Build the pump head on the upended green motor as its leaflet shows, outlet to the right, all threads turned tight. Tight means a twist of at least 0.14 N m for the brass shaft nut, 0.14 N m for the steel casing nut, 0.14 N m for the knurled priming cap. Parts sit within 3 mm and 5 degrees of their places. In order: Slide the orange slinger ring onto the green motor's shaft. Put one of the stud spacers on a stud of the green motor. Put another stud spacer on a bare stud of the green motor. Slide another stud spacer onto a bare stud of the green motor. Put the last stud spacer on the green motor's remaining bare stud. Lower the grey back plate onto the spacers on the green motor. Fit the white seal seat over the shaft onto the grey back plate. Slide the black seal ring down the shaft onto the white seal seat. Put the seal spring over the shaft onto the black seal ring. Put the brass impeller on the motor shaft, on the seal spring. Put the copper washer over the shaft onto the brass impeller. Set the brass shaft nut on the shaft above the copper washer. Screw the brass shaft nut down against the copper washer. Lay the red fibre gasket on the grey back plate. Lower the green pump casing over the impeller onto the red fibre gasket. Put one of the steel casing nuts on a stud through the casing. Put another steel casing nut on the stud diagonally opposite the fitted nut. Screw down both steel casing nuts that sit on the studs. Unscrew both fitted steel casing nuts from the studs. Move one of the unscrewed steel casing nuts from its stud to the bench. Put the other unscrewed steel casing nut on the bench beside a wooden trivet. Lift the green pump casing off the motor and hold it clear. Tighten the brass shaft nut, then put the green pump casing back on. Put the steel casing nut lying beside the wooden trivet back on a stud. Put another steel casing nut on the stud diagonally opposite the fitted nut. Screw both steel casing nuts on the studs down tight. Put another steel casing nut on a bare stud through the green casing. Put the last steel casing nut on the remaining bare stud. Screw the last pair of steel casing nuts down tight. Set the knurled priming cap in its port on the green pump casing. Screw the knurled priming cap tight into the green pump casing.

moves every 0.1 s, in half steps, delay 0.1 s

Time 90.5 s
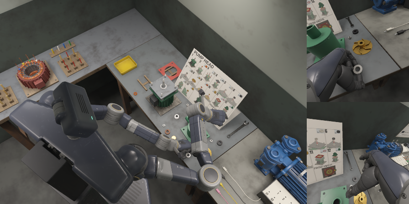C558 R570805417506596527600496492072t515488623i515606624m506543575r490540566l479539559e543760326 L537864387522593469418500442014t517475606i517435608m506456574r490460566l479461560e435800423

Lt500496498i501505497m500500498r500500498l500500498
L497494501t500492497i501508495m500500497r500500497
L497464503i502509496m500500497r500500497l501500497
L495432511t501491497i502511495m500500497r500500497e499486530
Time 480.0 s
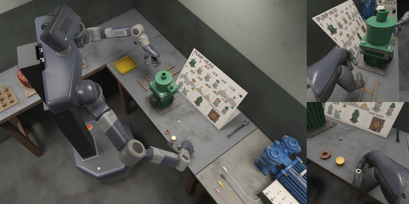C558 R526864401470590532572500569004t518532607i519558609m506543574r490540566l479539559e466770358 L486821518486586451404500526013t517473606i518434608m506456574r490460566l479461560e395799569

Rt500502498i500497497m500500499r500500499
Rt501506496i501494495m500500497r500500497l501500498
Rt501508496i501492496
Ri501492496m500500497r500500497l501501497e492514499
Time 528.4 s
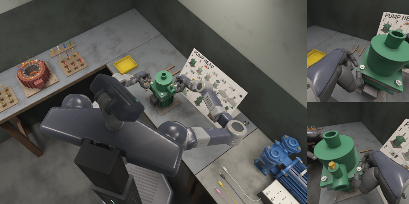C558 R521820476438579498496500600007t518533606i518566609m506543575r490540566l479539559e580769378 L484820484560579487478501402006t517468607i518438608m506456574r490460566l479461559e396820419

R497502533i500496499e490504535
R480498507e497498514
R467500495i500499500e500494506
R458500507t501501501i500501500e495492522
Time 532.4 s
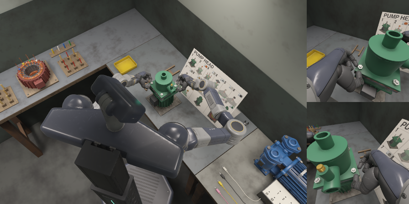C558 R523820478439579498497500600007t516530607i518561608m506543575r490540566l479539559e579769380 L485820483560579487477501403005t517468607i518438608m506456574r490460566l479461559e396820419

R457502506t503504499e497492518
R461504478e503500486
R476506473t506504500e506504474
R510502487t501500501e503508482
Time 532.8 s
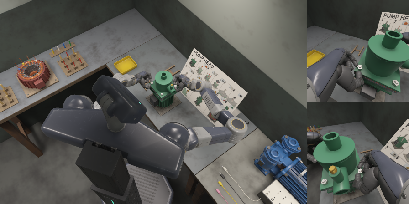C558 R518820477439579498497500600005t517533605i518562608m506544573r490540566l479539559e579767381 L485820484560579487478501403005t517468607i518439608m506456574r490460566l479461559e396820419

R521502491t500499501e500510489
R533500483
R532500480t499499500
R520504487i500495499
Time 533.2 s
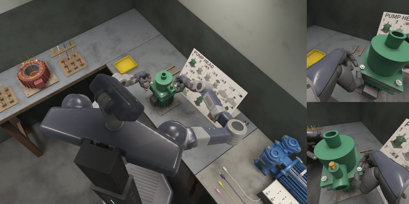C558 R521820476438579498496500600007t518533606i518566609m506543575r490540566l479539559e580769378 L484820484560579487478501402005t517468607i518438608m506456574r490460566l479461559e396820419

R506504490
Ri500492498
hold
Ri501493498
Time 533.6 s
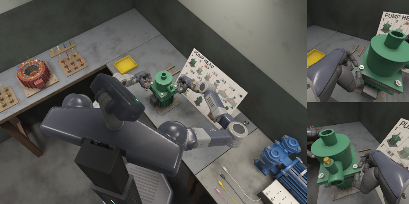C558 R524820475439579498497500600007t517532606i517564608m506543575r490540566l479539559e580769376 L484821484560579487478501403005t517468607i518438608m506456574r490460566l479461559e396820419

hold
R502500501i500499500
R500500526
R496500546i499502501
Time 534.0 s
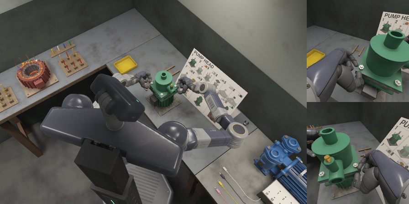C558 R524821475439579498496500600003t517533606i519558606m506543575r490540566l479539559e580770378 L484820484560579487478501403005t517468607i518438608m506456574r490460566l479461559e396820419

R483498526i499503501
R471498503t500502499
R458502507t501503498e497490518
R453502515t504502499i500501500e495488528
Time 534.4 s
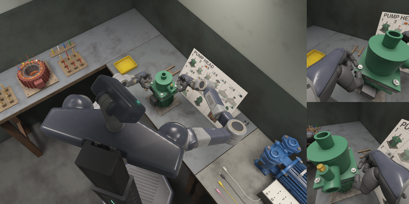C558 R523820478439579498497500600006t514531607i518560607m506543575r490540566l479539559e579769380 L485820483560579487477501403005t517468607i518438608m506456574r490460566l479461559e396820419

R455502495e500494504
R462506472t509504500e507498477
R493506480t504501500
R516502492t500500501
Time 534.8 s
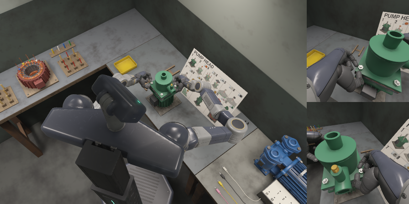C558 R518820477439579498497500600005t518533606i518561607m506543573r490540566l479539559e580767381 L484821484560579487478500402005t517468607i518438608m506456574r490460566l479461559e396819419

R528502490t498499501
R534500486i499501501
R526502511
R509504536i500496499
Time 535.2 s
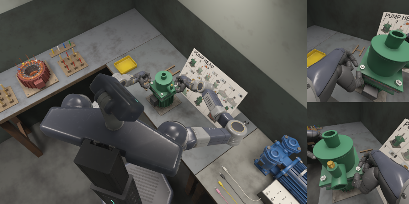C558 R522820476439579498496500600007t518533607i518565609m506543575r490540566l479539559e580769377 L484820484560579487478501402005t517468607i518438608m506456574r490460566l479461559e396820419

R488502523i500498500
R472502504t499503498i500499500
R460502508t500505497e498490516
R455502514t502504498e495492524
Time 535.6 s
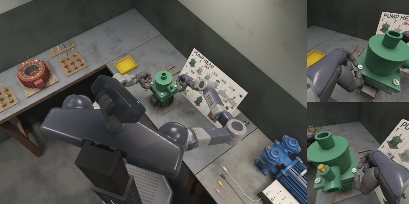C558 R523820478439579498497500600008t516530607i518561608m506543575r490540566l479539559e579769380 L485820483560579487477501403006t517468607i518438608m506456574r490460566l479461559e396820419

R459502494t505505499e501494503
R466506471t508506500e507498477
R495506481t504502500e505504476
R516502492t500499501e501510487
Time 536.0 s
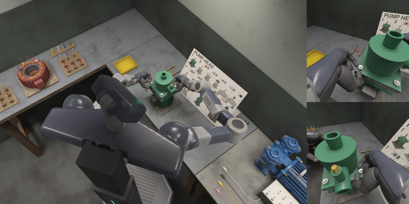C558 R518820477439579498497500600004t518534605i518561608m506543573r490540566l479539559e580767380 L484821484560579487478500402005t517468607i518439608m506456574r490460566l479461559e396820419

R528502490i500501500e501510487
R535502484
R529502497
R516504513i500495499
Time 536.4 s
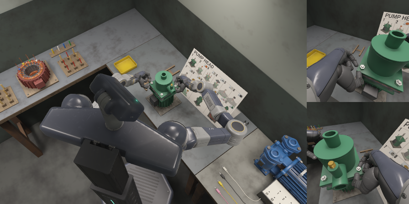C558 R521820476439579498496500600007t518533606i518566609m506543575r490540566l479539559e580769378 L484820484560579487478501402005t517468607i518438608m506456574r490460566l479461559e396820419

R506502513i500496499
R502500505i500498500
Ri500499500
Ri500501500
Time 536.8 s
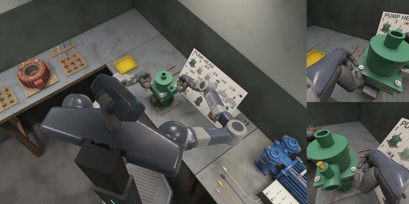C558 R524821478439579498496500600005t518532606i518560607m506543575r490540566l479539559e579769379 L484821484560579487478501403005t517468607i518438608m506456574r490460566l479461559e396820419

hold
Re492530493
Re482558491
Re476568490
Re468572494
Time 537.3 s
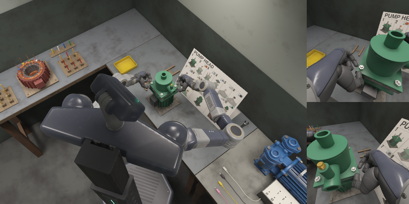C558 R524821478439579498496500600005t518532606i518562607m506543575r490540566l479539559e578776378 L484820484560579487478501403005t517468607i518438608m506456574r490460566l479461559e396820419

R498498499e462572498
Re459568501
Re455564503
Re451560508
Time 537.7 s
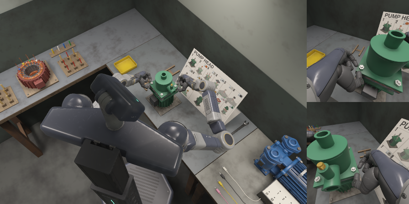C558 R524820478438579498497500600005t518532606i518562607m506543575r490540566l479539559e570791376 L484821484560579487478501403005t517468607i518438608m506456574r490460566l479461559e396820419

Re448556511
Re447550513
Re446544517
Re447538519
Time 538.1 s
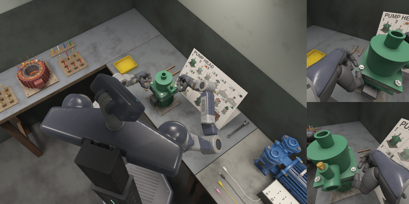C558 R524820478438579498497500600005t518532606i518562607m506543575r490540566l479539559e559803378 L484821484560579487478501403005t517468607i518438608m506456574r490460566l479461559e396820419

Re447534519
Re451528521
hold
hold
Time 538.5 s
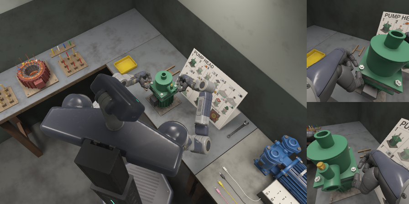C558 R524821478438579498497500600005t518532606i518562607m506543575r490540566l479539559e547811382 L484821484560579487478501403005t517468607i518438608m506456574r490460566l479461559e396820419

Rt500499500i500501500 L501498498500502500500t500501500i500499500
R492500499500498504500t499496500i499503500 L505500498501508503500t500503500i500496500
R487500499501496509500 L510500496502516505500
R485500500500496511500t500498500 L515498495502520505500
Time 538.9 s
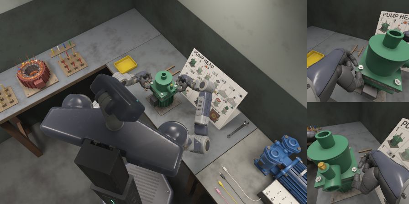C558 R523821478437578497495500600009t517530606i518564607m506543575r490540566l479539559e546811382 L485821484558580485474501404008t517470607i518436608m506456574r490460566l479461559e396819421

R483500500500496511500i500501501 L515500495502520505500
R486500498499496508500i500501501 L510500497500512504500
hold
Lt502501500
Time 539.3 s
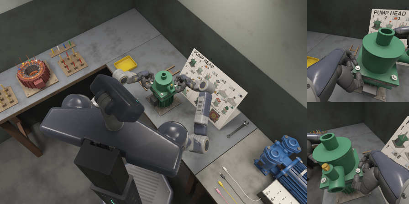C558 R520820478432573495493500600010t517529606i518565608m506543575r490540566l479539559e546812383 L487820483553582479463500407010t516471606i518435608m506456574r490460566l479461559e395816427

Rt500504500i500496500 Lt501500500i500504500
Rt500505500 Li500505500
Ri500495500 Li500505500
Ri501496500 Li500505500
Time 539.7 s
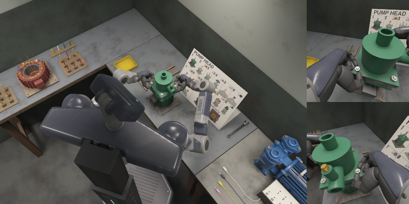C558 R520820478432573495493500600005t518532606i518561607m506543575r490540566l479539559e546811383 L487820483553582479463500407009t517471606i518438608m506456574r490460566l479461559e395816427

Rt500497500i501495500 Li500505500
Ri500498500 Li500501500
Rt500508496i501492496m500500498r500500499l500500499 Lt501490496i502508495m500500498r500500498l500500499
Rt501520490i503484489m500500497r500500497l500500497 Lt502480490i504517488m500500497r500500497l500500497
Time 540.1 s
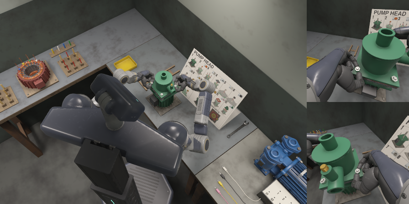C558 R520820478432573495493500600005t518531606i519558608m506543574r490540566l479539559e546811383 L488820484553582479463500407007t518471606i518441608m506456574r490460566l479461559e395816427

Rt503525484i505478483m500500497l501500497 Lt503475486i505522483m500500497r500500497
Rm500500497r500500497 Lt503478487m500500497r500500497l501499497
R499500497500502500500t503525484i505476482m500500497r500500497l501501498 L500500496500502500500t503477485i505524482m500500497r500500497
R499500497500510500500i505476481m500500497l501501498 L501500498500510500500t503477485m500500497r500500497l501499498
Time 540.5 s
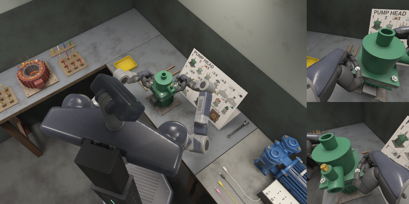C558 R520820478432573495493500600002t518534606i519558608m506543570r490540563l479539556e546812383 L487820484553582479463500407001t518465605i519441608m506456570r490460562l479460555e395816427

R499502497500520500500t503525483m500500497r500500497l500500498 L501502498500520500500m500500497r500500497l500500498e487486521
R497502497500524500500m500500497l500500498 L501502498500524500500m500500497r500500497l500500498
R497502497500524500500m500500497r500501497l500500498 L501502498500526500500
R498502499500524500500 L502502496500526500500i505525480m500500497r499499498l500499498
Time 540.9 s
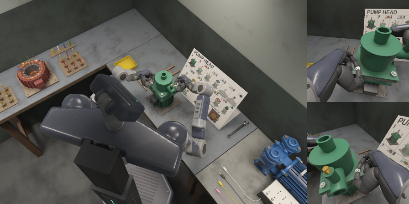C558 R520820478432573507509500600001t517535606i519558609m507543566r490540559l479540553e541815378 L487820483549582470448501415001t519465606i519441608m506456566r491460558l479460553e392813432

R498502499500524500500t504524484m500501497r500501498l500501498 L502502496500524500500
R498502499500520500500 L502502496500518500500
R498502499500514500500i506475479r500501499 L502502496500512500500t502478484m500499499r500499499
R498502499500510500500 L502502496500510500500
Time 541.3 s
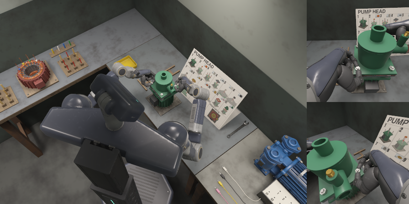C558 R520820478434573516523500597001t516535606i519558609m507544563r490541557l478541551e538818375 L487820483545582465437501422001t519465606i519441608m506456564r490459557l478459551e392811435

R498502499500508500500 L502502496500510500500
R498504499500510500500m500501500r499501499l500501500 L502502496500510500500r500498499
R498504499500510500500 L502500496499510502500
R498504499500508500500 L502502496499510502500
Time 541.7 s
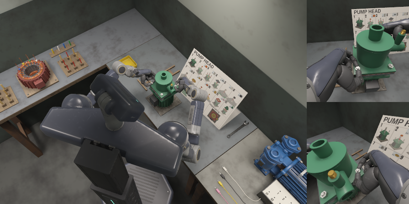C558 R520820478435573521530500595002t516535606i518558609m507545563r490542556l478542551e535819373 L487820483542582461431501428001t519465606i519441608m506455563r490457556l478459551e392809438

R498504499500508500500 L502502496500510500500
R498504499500510500500 L502502496500508500500
R498502499498510499500 L502500496500508500500
L502500496500506500500
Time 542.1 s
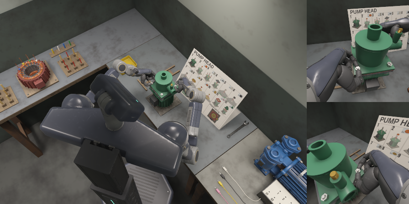C558 R520820478436573525536500593002t516535605i518559609m507545563r490542556l478542551e533820372 L487820483540582459427501431001t519465606i519441608m506455563r490457556l478459551e392808439

R500504500500502500500
hold
Rt506523485
Rt505518490i505479485 Lt501482488i504520486
Rt502507497i502492496 Lt500494496i501508496
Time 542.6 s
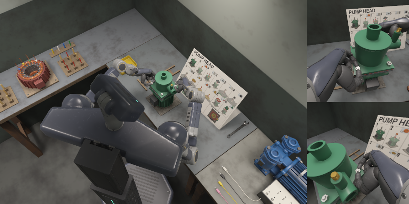C558 R520820478437573526537500593002t516535605i518558609m507545563r490542556l478542551e532820372 L487820483539582458426501433001t519465606i519441608m506455563r490457556l478459551e392808440

Rt500499500i500501500 Lt500501500i500499500
Rt499498500i499503500 Lt500502500i500498500
Rt499496501i499504500 Lt501504501i500496500
Rt499495500i499505500 Lt501505500i500496500
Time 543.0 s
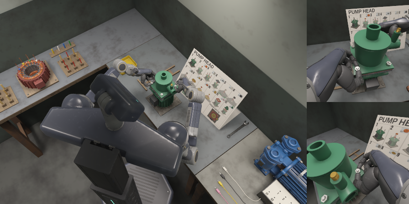C558 R520820478437573526537500593004t516534605i518560608m507545563r490542556l478542551e532820372 L487820483539582458426501433004t518466606i518440608m506455563r490457556l478459551e392808440

Rt500493502i499507500m500499505r500500503l501498503 Lt499504500i499494500m500501505r500502504l500500503
Rt501493502i499506500m500498507r500499504l500499503 Lm500502507r500501504l500501503
Ri499505500m500498508r500498507l500498505 Lm500501507r500502507l501502506
Rt500496502m500500506l500499503 Li499498500m500500506l500502504
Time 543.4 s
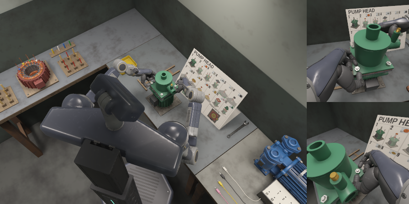C558 R521820478437573526537500593013t517527606i518566608m507544569r490542560l478541554e532820372 L487820483539582458426501433010t518471606i518434608m506457569r490458560l478459554e392808440

Rt500501500i500499499m500500504r500499505l501499505 Lr500499503l500500503
Rt500507498i501493498m500501500r500500501l501500502 Lr500500502l500500502
Rt500513495i502487495m500500497r500501498l501500499 Lm500500501r500500502
Rt501515494i503486494r500500497 Li500500501
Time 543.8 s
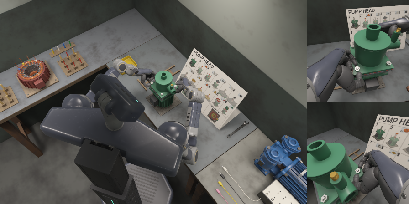C558 R520820478437573525537500593008t518530605i518562606m507544573r490540565l479539558e532820372 L487820483539582458426501433011t518471606i517433607m506457573r490459564l478461559e392808440

R498498499500498500500t499496502i499505503m500500502r500500502l500500502 L499500497500498500500i500501501
R500498500500486500500t499494502i498507503m500500502r500500502l500500502 L499502497500486500500l500500501
R499500502500472500500t499493503i498508503m500500503r500500502 L499502497499472502500r500501501e493514475
R500502500500466500500t500495502r500500501l500500501 L497502497499466502500i499501500
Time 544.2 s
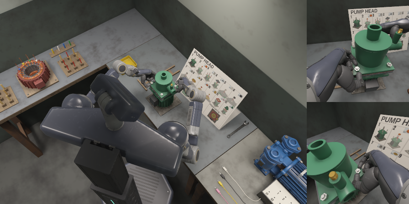C558 R520820478434573519528500596010t518529606i518564607m507544573r490540565l478539559e536818374 L487820483543582462433501426011t518471606i518434608m506457574r490460566l478461560e392809437

R500502500500464500500t499496502 L497502497500464500500
R500502500500464500500 L499502497500464500500
R498502499500464500500 L499502497500464500500
R498504499500464500500t498500500 L499502497500464500500
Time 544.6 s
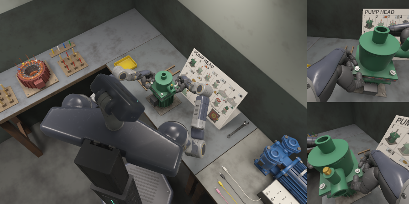C558 R520820478432573501501500600014t518526607i517566608m507543574r490540566l478539560e543813381 L487820483552582475455501411010t518471606i517435608m506457574r490460566l478461560e393814430

R498504499500464500500 L497502497498464499500
R498504499500464500500t498501499i499500501 L497502497498464499500e513516477
R497504501500464500500 L499502497499464502500
R497504501498464499500t499501500 L499502497499464502500
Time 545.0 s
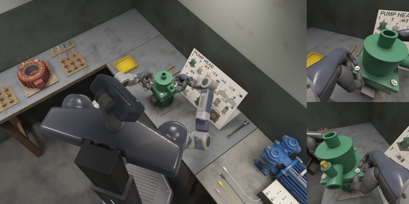C558 R521820478433573486478499598013t517527607i517566608m507543574r490540566l478539560e547809387 L487820483556582488477501403010t518471606i517435607m506457574r490460566l478461560e395817425

R496504500498464499500t499501500 L499502497500464500500
R496504498498466499500 L499502497500464500500
R496504498500468500500t499501500 L500502496500466500500t500500501
R496502498500478500500 L500502496500466500500
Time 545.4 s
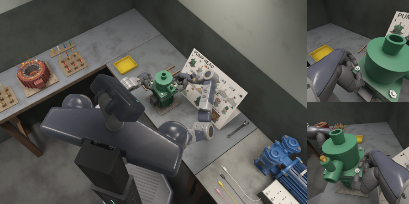C558 R521820477439573469454500589011t517528606i517565608m507543574r490540566l478539560e551801396 L487820484557582503504501400010t518471606i517435608m506457574r490460566l478461560e400820421

Ri500500501 L499502497498466499500
L501502498500478500500
L501502498t499501501
hold
